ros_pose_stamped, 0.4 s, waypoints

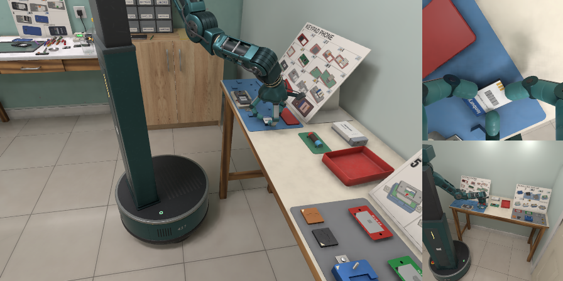R 294 -441 8, 0 0 -100, -99 -12 0, 37, tips 0 -29 137, 22 12 136, -23 13 137. Base. Camera -272 -1011 482, 40 70 -59, 87 -49 2
pose: {position: {x: 0.2940, y: -0.4406, z: 0.0083}, orientation: {x: -0.748, y: 0.664, z: -0.001, w: 0.001}}
gripper: {position: 0.0367}
thumb: {thumb_x: 0.0000, thumb_y: -0.0286, thumb_z: 0.1367}
index: {index_x: 0.0216, index_y: 0.0125, index_z: 0.1364}
middle: {middle_x: -0.0229, middle_y: 0.0132, middle_z: 0.1370}
base: {forward: 0.0000, left: 0.0000, turn_left: 0.000}

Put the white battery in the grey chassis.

pose: {position: {x: 0.2964, y: -0.4094, z: 0.0353}, orientation: {x: -0.753, y: 0.658, z: -0.001, w: 0.001}}
gripper: {position: 0.0223}
thumb: {thumb_x: 0.0000, thumb_y: -0.0254, thumb_z: 0.1350}
index: {index_x: 0.0188, index_y: 0.0106, index_z: 0.1349}
middle: {middle_x: -0.0180, middle_y: 0.0103, middle_z: 0.1345}
